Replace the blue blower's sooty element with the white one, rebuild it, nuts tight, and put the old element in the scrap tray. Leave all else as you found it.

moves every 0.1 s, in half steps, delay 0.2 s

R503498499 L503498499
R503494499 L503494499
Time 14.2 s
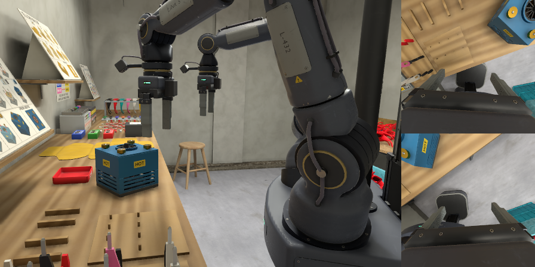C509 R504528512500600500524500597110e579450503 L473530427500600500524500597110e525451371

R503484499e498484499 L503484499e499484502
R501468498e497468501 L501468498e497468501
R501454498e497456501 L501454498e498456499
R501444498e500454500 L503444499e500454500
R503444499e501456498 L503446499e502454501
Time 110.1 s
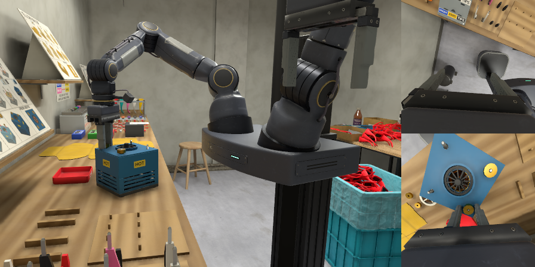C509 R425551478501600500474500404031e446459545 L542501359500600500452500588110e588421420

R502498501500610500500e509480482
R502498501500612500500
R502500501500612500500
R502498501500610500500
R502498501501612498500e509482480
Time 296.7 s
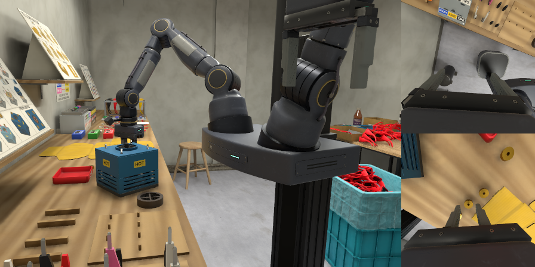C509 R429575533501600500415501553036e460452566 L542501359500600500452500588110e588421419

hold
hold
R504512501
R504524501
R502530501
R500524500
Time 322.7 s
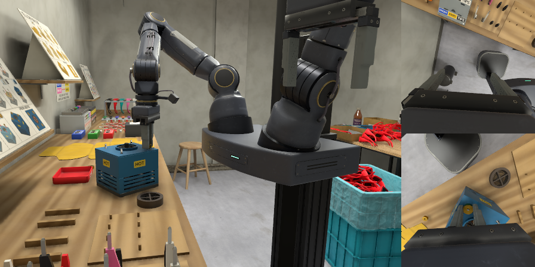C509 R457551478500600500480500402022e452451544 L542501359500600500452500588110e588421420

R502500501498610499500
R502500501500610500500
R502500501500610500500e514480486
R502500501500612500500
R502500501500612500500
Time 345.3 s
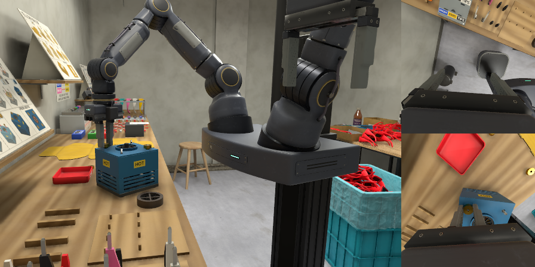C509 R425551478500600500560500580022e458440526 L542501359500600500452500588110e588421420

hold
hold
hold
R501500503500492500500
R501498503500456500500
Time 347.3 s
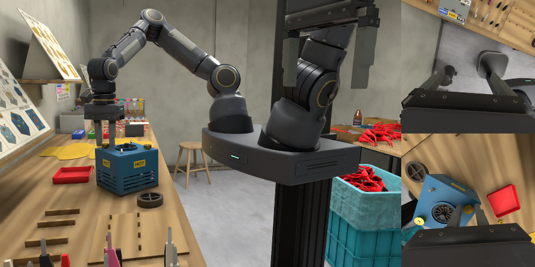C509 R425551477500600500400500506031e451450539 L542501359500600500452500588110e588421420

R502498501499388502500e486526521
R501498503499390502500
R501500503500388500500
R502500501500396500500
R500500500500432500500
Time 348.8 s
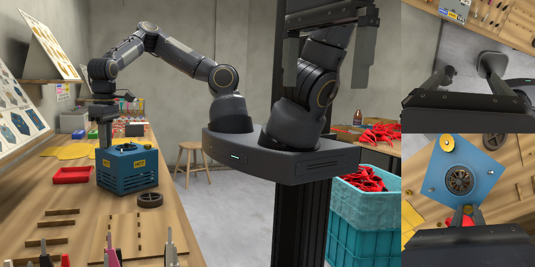C509 R425551478500600500484500401022e446459545 L542501359500600500452500588110e588421420

R502498501500608500500
R502498501500612500500
R502498501500612500500e510480484
R502498501500612500500
R502498501500610500500
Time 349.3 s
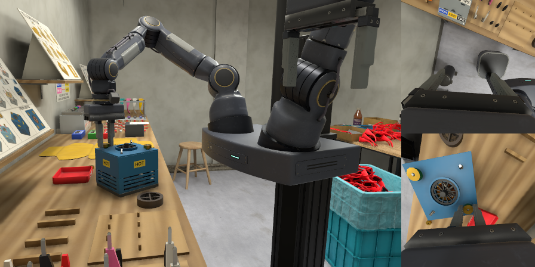C509 R425551478500600500419500441022e448455542 L542501359500600500452500588110e588421420

R502498501500612500500
R502498501500610500500e511482483
R502498501500612500500
R502498501500612500500
R502498501500610500500
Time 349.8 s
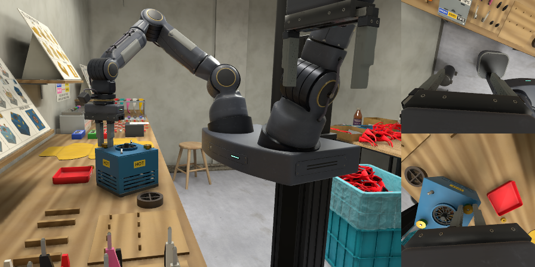C509 R425551478500600500406500534022e451449538 L542501359500600500452500588110e588421420

R502498501500612500500
R502498501500610500500e511486481
R502498501500612500500
R502498501500610500500
R502498501500612500500
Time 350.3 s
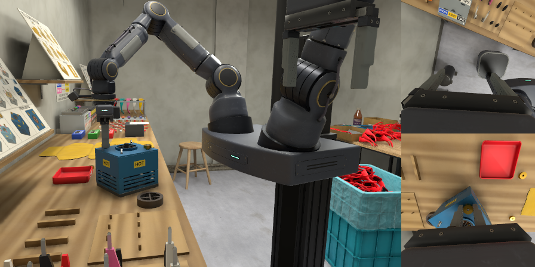C509 R425551478500600500476500597022e455444532 L542501359500600500452500588110e588421420

R502498501500612500500
R502498501500610500500
R502498501500602500500e511488481
R502498501500566500500
R502498501500528500500
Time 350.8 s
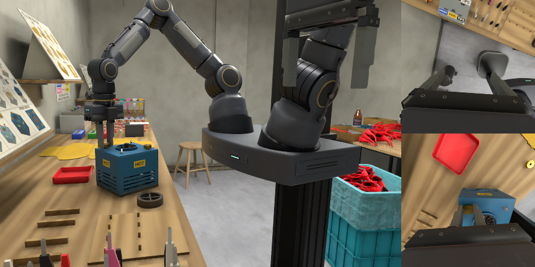C509 R425551478500600500567500574022e459440526 L542501359500600500452500588110e588421420

hold
hold
R502498501500500500510
R502498501500500500509
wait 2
R501498503500492500500
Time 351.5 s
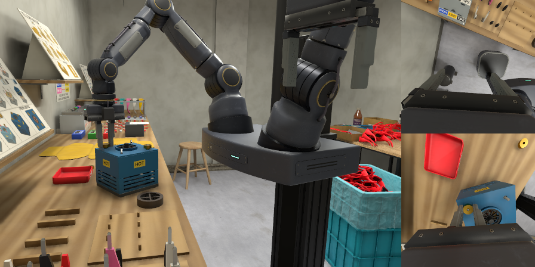C509 R425551478500600500581500559022e459439524 L542501359500600500452500588110e588421420

R501498503500456500500
R501500503500416500500
R501500503500394500500
R501500503500392500500
R502498501500390500500e483518530
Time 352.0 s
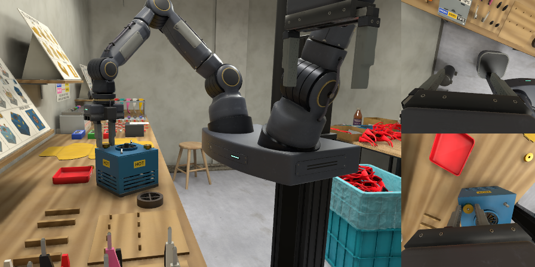C509 R425551477500600500560500580031e458440526 L542501359500600500452500588110e588421420

R502498501500388500500
R501500503500388500500
R501500503500388500500
R502500501500388500500
R502498501500390500500e485522524
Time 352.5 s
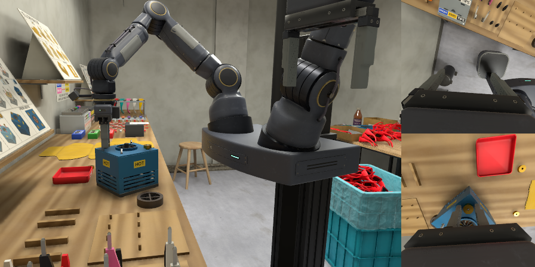C509 R425551478500600500468500595031e455444532 L542501359500600500452500588110e588421420

R502498501500388500500
R499498502500388500500
R499500502500388500500
R502500501500390500500
R502500501500388500500e486524521
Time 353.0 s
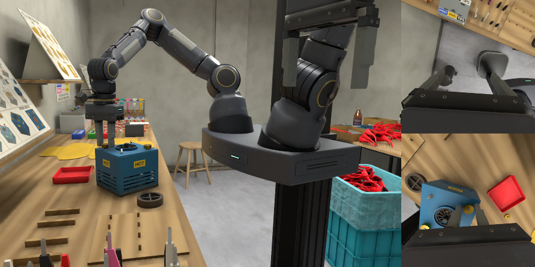C509 R425551478500600500403500526031e451449538 L542501359500600500452500588110e588421420

R502498501500388500500
R501498503500390500500
R502498501500390500500e489524519
R502500501499390502500
R502500501499394502500
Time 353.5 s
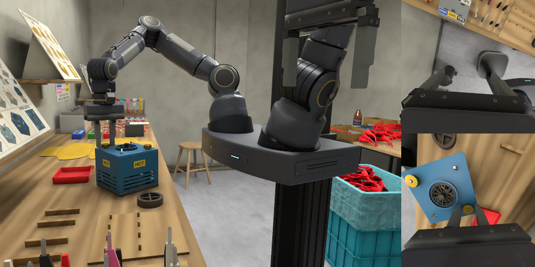C509 R425551478500600500425500433031e448455542 L542501359500600500452500588110e588421420

R502500501500432500500
hold
hold
hold
R501498503500500500479
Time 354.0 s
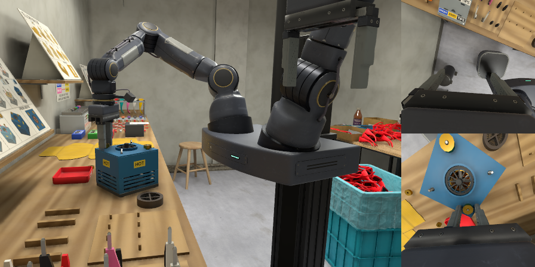C509 R425551477500600500485500401031e446459545 L542501359500600500452500588110e588421420

hold
hold
hold
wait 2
R502500501500524500500
R502500501500566500500e503492492
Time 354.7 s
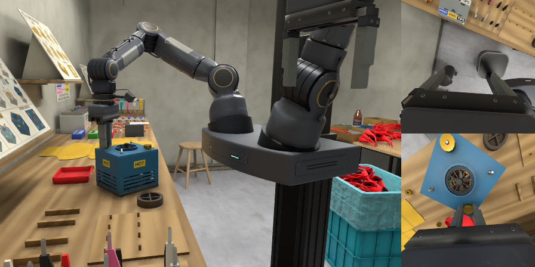C509 R425551478500600500485500401022e446459545 L542501359500600500452500588110e588421420

R502500501500598500500
R502500501500608500500
R502500501500612500500
R502500501500612500500e510480484
R502500501500610500500
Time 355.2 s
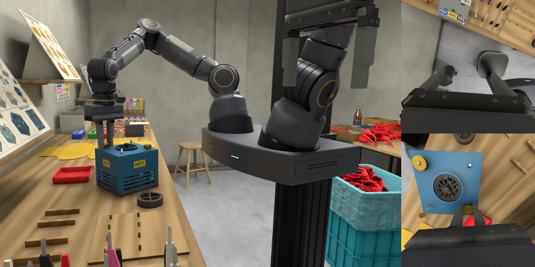C509 R425551478500600500433500426022e448456543 L542501359500600500452500588110e588421420

R502500501500612500500
R502500501500610500500
R502500501500610500500e511482483
R502500501500610500500
R502498501500612500500
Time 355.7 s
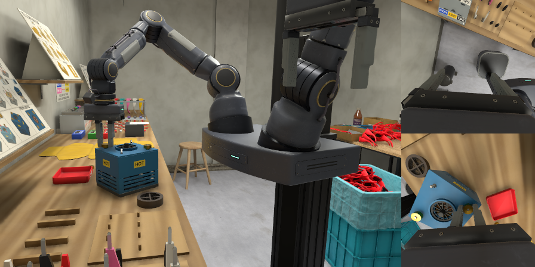C509 R425551478500600500401500515022e451450538 L542501359500600500452500588110e588421420

R502498501500612500500
R502498501500612500500e511484481
R502498501500612500500
R502498501500610500500
R502498501500612500500
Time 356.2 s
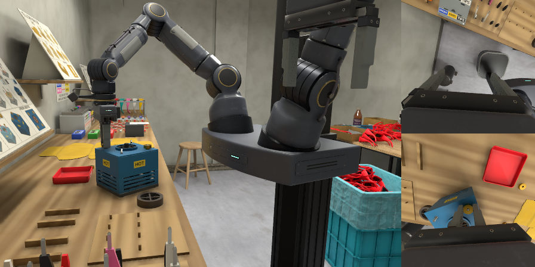C509 R425551478500600500458500591022e454445533 L542501359500600500452500588110e588421420

R502498501500612500500
R502498501500610500500e512488479
R502498501500612500500
R502498501500586500510
R502498501500546500509
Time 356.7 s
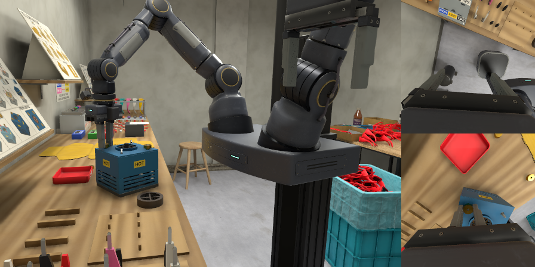C509 R425551478500600500552500585022e458441527 L542501359500600500452500588110e588421420

hold
hold
hold
hold
R501500503500476500500
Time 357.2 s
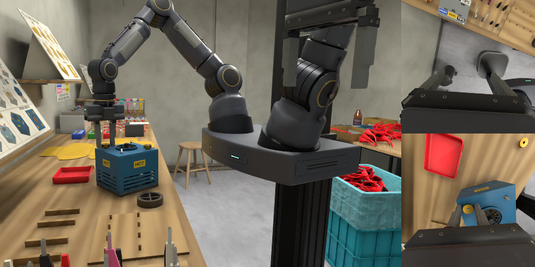C509 R425551477500600500581500559031e459439524 L542501359500600500452500588110e588421420

R501500503500434500500
R501500503500402500500
R501498503500392500500
R501498503500390500500e483518528
R502498501500390500500
